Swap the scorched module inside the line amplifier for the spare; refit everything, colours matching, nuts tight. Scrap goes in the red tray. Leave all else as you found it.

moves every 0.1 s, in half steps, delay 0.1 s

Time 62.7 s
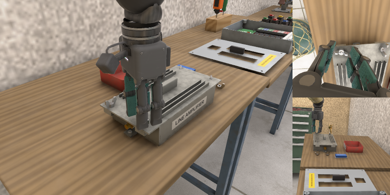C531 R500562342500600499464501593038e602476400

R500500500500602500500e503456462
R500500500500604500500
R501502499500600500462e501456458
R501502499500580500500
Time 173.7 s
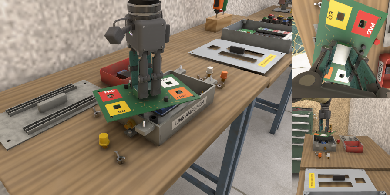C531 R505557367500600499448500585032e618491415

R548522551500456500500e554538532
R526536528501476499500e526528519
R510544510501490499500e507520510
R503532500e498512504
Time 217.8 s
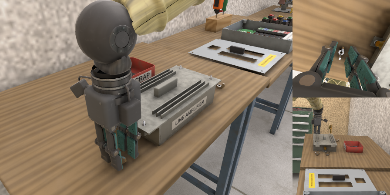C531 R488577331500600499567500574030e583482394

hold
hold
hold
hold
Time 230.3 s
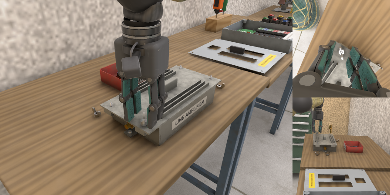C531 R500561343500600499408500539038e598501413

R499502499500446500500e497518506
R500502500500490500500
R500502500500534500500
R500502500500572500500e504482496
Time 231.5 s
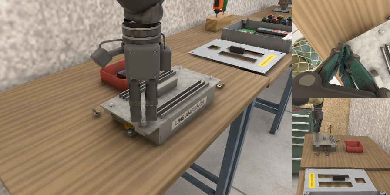C531 R500562343500600499516501599003e600490408

R501500499500602500500
R501502499500604500500e505464479
R500502497500604500500
R500502497499604499500e501462475
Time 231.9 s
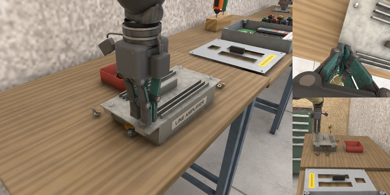C531 R500562343499600499581501558003e601482404

R500502497499598499500e502464476
R500502497499580499500
R501500499500554500532e502480485
R500500497500510500500
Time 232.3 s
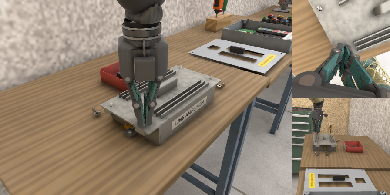C531 R500562343499600500600501502003e602475399

R500498497499466499500
R500496500500430500500e495530521
R500496500500406500500
R501498501500396500500e493544528
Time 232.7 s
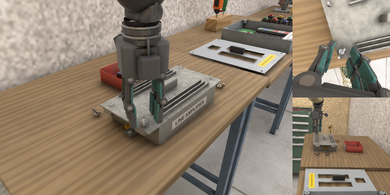C531 R500561343500600499589501547038e601480403

R499498499500396500500
R499500499500396500500e494542522
R500500500500398500500
R500502500500398500500e494538520
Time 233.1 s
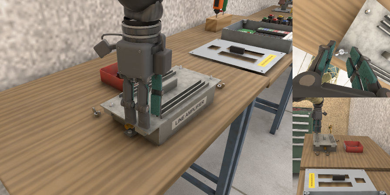C531 R500561343500600499539501592038e600487407

R500500500500396500500e492538518
R499500499500398500500e492536515
R499500499500398500500
R500500500501398501500e494532514
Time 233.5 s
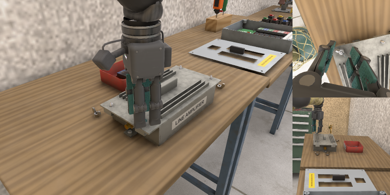C531 R500561343500600499453501588038e598496411

R501500499500396500500
R501502499500398500500e492536512
R499504499500402500462
R500506500500418500500
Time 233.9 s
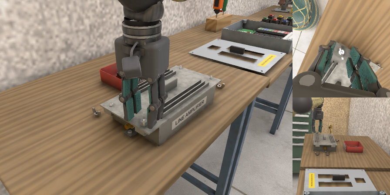C531 R500562343500600499405500531037e597504414

R500502500500444500500e497516506
R500500497500492500500
R500500497500536500500
R500500497500570500500e506482495
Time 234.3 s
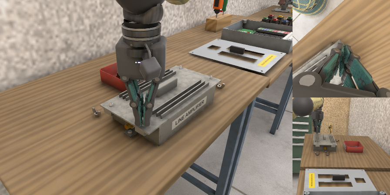C531 R500562343500600499402500521003e597504414

R500500497500592500500e504480493
R500500500500602500500
R500500500500604500500e506470489
R499500499500604500500
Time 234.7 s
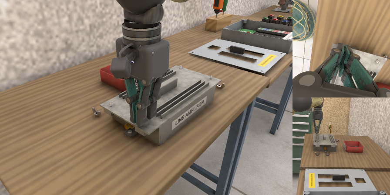C531 R500562343500600499441500581003e598498412

R499500499500604500500e505468487
R499500499500604500500
R499500499500602500500e506468486
R499500499500602500500
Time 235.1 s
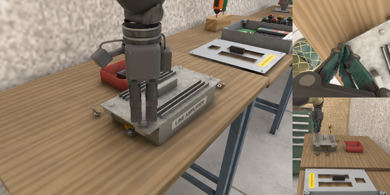C531 R500562343500600499516501599003e599491409

R500500500500604500500e506464480
R499500499500602500500e505466482
R499500499500602500500e505464479
R499500499500602500500
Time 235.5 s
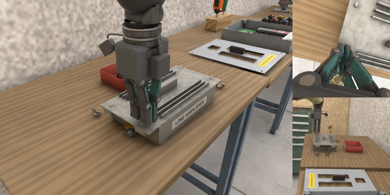C531 R500562343499600499575501566003e601485406

R500500500500600500500e507460475
R500500500500582500500
R500500500500558500500e502478485
R500500500500530500500
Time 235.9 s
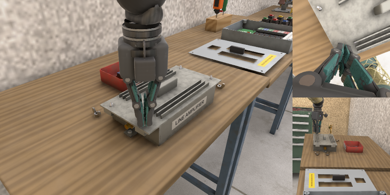C531 R500562343499600499600501501003e602476400

hold
hold
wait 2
R500498500500478500532
R500498500500454500500e497520514
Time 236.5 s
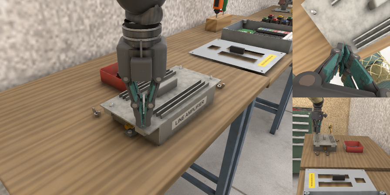C531 R500562343499600499600501499004e602476400

R500496500500428500500
R499496499500406500500e493540525
R500498497500398500500
R500500500500396500500e492542524
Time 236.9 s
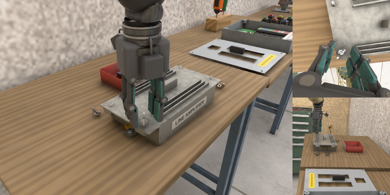C531 R500561343499600499588501547038e601481403

R500500500500398500500e494542522
R500500500500398500500e492540518
R499500499500398500500e491536517
R499500499500396500500e491536517
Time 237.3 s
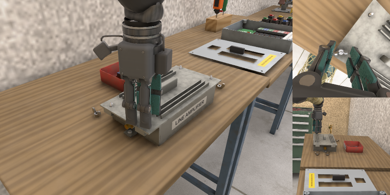C531 R500561343500600499520501598038e600492409

R500500500500396500500
R501502499500398500500e492534512
R501500499501398501500
R500502500500398500500e494530511
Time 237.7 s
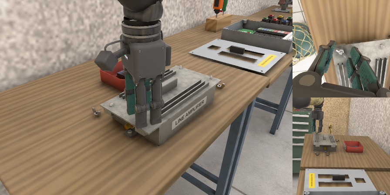C531 R500561343500600499445501583038e598499412

R499502499500396500500e491534511
R499504499500400500462e491534511
R501504499500420500500
R500502500500446500500
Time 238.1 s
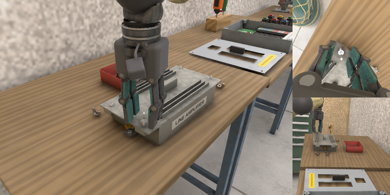C531 R500562343500600499403500523032e597505414

R500500500500490500500e499506501
R501500499500534500500e501496499
R501500499500570500500
R500500500500594500500e505472490
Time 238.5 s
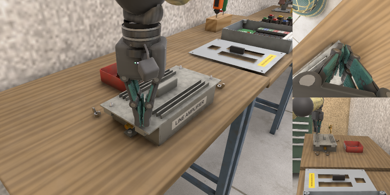C531 R500562343500600499403500526003e597504414

R500500500500604500500e505474490
R500500500500606500500e505470487
R501500499501604499500e505468487
R500500500501604499500
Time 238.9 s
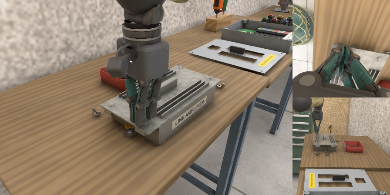C531 R500562343499600499441500581003e598499412

R500500500500602500500e505466485
R500500500500604500500
R500500500499602499500e503468483
R500500500499602499500e503470483
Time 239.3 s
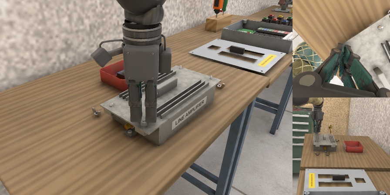C531 R500562343499600499526501597003e600490408

R500500500500602500500e504464480
R500500500500602497500e504462477
R500500500500604497500e504460475
R500500500499600499500e505462476
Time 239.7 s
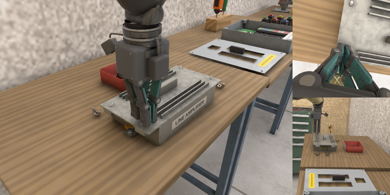C531 R500562343500600499586501551003e601481403

R500500500500582500500
R500500500500554500532e503480486
R500498500500510500500
R500496500500466500500
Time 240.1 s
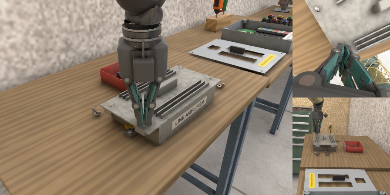C531 R500562343500600499600500503006e602477400

R500496497500430500500e495530521
R500496497500406500500
R500498500500398500500e493540525
R500498500500398500500e492542524
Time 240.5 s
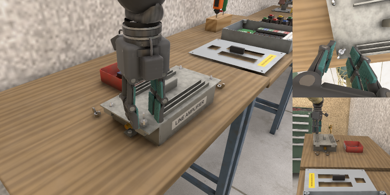C531 R500562343499600499583501556038e601484405

R500500500500398500500e492540521
R500500500500396500500e492538518
R499500499500398500500e492536515
R499500499500398500500e492536515
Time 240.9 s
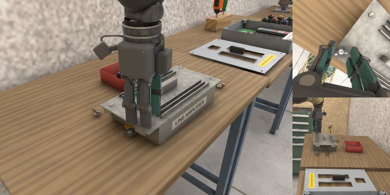C531 R500561343500600499519501598038e599492409

R500500500500398500500
R500500500500398500500e494532514
R501500499501396501500
R499502499500396500500e494530511
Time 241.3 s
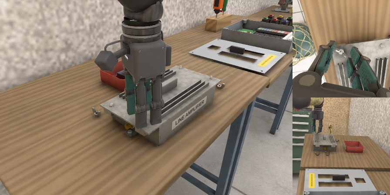C531 R500561343500600499445501583038e598499412

R500502497500398500500e491536511
R499504499500402500462
R500504500500418500500e494526508
R500502500500444500500
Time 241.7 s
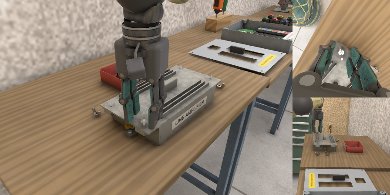C531 R500562343500600499403500523026e597506414

R500502500500490500500
R500500500500536500500e503490497
R500500500500572500500e504484496
R500500500500594500500
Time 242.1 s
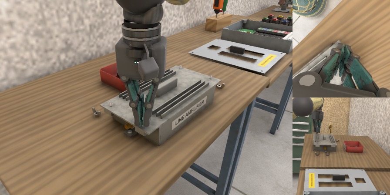C531 R500562343500600499404500527003e597504414

R500500500500600500500e506470489
R500500500501602499500e505474490
R500500500500604500500
R501500499501604499500e506466486
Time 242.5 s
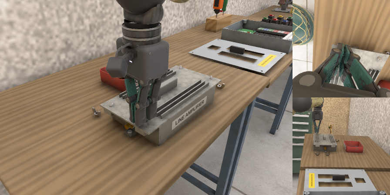C531 R500562343499600499450501586003e598498412

R501500499501602499500
R501500499499602499500e505468485
R501500499500604500500e503470486
R501500499500604500500
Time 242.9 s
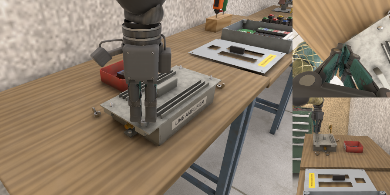C531 R500562343499600499525501597003e600491409

R501500499499602499500e505462479
R501500499500602497500e504466480
R501500499500606497500
R501502499499602499500e504460475
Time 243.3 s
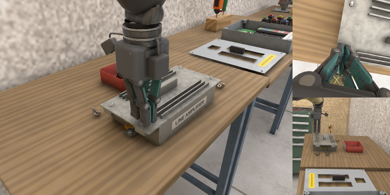C531 R500562343499600500585501552003e601482404

R501502499500586500500
R501502499499562499500e502478485
R500502497499536499500
R500502497500518500500
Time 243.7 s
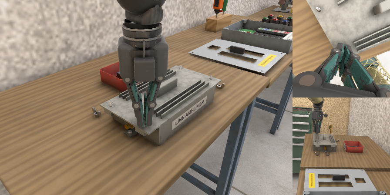C531 R500562343500600500600500502003e602477400

hold
hold
R501502499499506499524
hold
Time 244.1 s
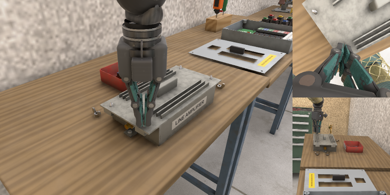C531 R500562343500600499600500499003e602477400

hold
R499498499
R499496499
R499486499
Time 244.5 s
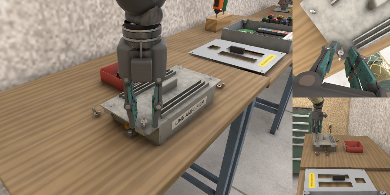C531 R500562343500600499600500497030e602476400

R500474500
R496472504501496501500e504498502
R487478512501488501500
R466490531500474500500
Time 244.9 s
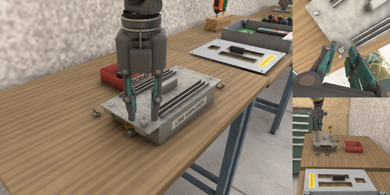C531 R499558343499600499600501498030e603476400

R443496548500458500500e470534509
R427500563500444500500e459546511
R420504572500436500500e454548510
R418504574500434500500e450548505
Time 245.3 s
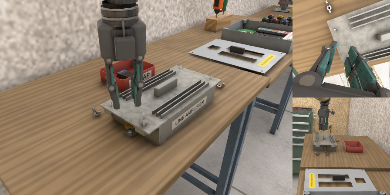C531 R486557355500600499594501533030e594485402

R420510569501436501500e449548501
R434528556501448501500e456544500
R455544539501462501500e466540502
R475548520503480503500e480532505
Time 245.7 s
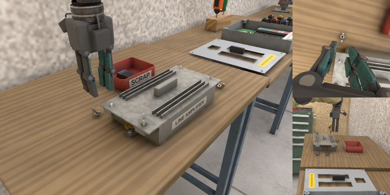C531 R471561369501600498572501570030e585495403

R490546507e490522507
R499530499501498501500
R500514500
R500504500
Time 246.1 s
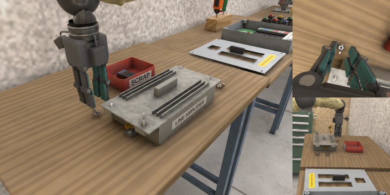C531 R468569371500600499567501574030e583498404

hold
R500500497
hold
hold
R500510500
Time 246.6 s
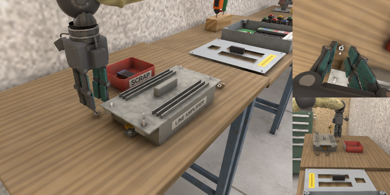C531 R468569371499600499567501574030e583498404

R501522499500498500500
R500528497
R500526497500498500500
R499520499
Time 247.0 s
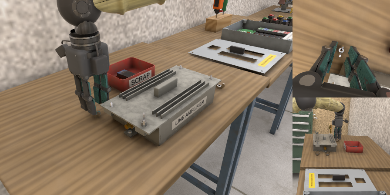C531 R468575370500600499566501575030e583500404

R500514500e497510503
Re498510504
R500502500
hold
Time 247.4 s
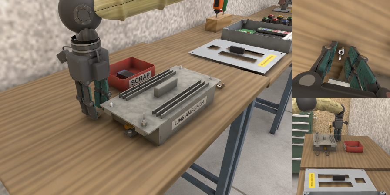C531 R468577371499600499566501575030e582501405

R500500497500500500470
hold
R500500500
hold
